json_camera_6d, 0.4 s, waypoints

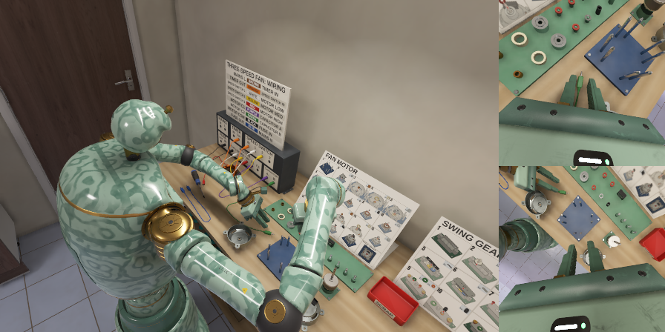R 170 187 834, -7 59 81, 99 -3 10, 22. L 67 234 1137, 58 75 30, -32 55 -77, 22. Base. Camera 932, 4 -80 -60
{"right": {"position": [0.170, 0.187, 0.834], "rotation": [-0.080, -0.811, 0.580, 0.994, -0.026, 0.102], "gripper": 0.022}, "left": {"position": [0.067, 0.234, 1.137], "rotation": [0.747, -0.356, -0.562, -0.316, 0.553, -0.771], "gripper": 0.022}, "base": [0.000, 0.000, 0.000]}

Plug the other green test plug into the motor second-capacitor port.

{"right": {"position": [0.170, 0.187, 0.834], "rotation": [-0.080, -0.810, 0.580, 0.994, -0.026, 0.102], "gripper": 0.022}, "left": {"position": [0.071, 0.275, 1.165], "rotation": [0.756, -0.367, -0.542, -0.286, 0.560, -0.778], "gripper": 0.022}, "base": [0.000, 0.000, 0.000]}
